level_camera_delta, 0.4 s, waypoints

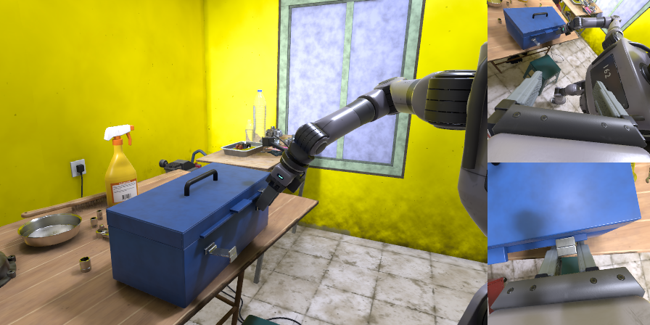R 54 310 800, -48 84 26, 46 -1 89, 30. L 171 -46 160, 0 53 85, 94 -29 17, 94. Camera 1170, 0 25 97, 100 0 0

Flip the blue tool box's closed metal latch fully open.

R501502501504500507470 L500500500
